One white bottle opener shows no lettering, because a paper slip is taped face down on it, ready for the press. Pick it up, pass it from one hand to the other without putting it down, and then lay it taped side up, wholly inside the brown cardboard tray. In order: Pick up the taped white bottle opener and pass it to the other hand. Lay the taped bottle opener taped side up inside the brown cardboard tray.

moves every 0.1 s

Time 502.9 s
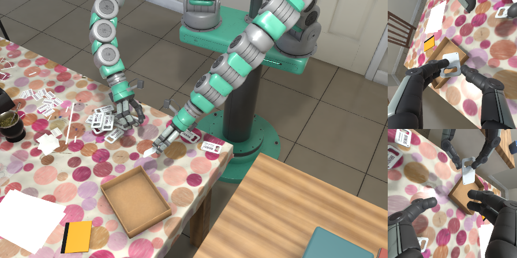C549 R453738465541568439477443421052t500464632i512534633m488534633e438657560 L472740443433567467512554584027t500523645i512486644m488472647e559656497

R472487515 L482507467510485507500
R473488515 L482510468510485506500
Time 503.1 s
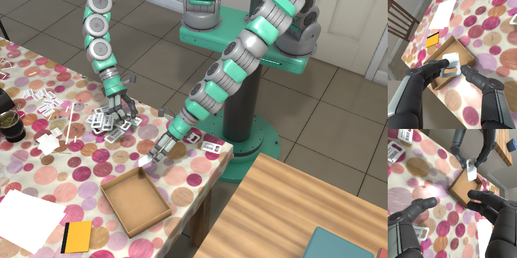C549 R447735468541567439477443422052t500464632i512534633m488534633e435656563 L469741435434566465500547588027t500523645i512486644m488472647e554660495

R476489513 L482509469510485506500
R479491511 L481510469510485507500
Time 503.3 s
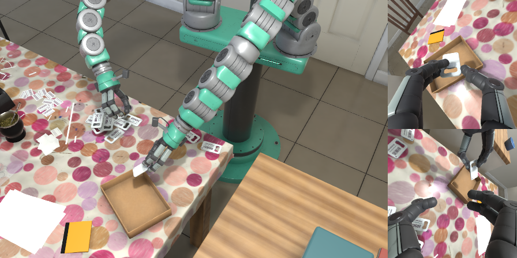C549 R441733471541567438477443422052t500464632i512534633m488534633e433655566 L465743429435566463489540591027t500523645i512486644m488472647e547663494

R484493508 L481511469510485507500
R488495506 L482514471510485506500
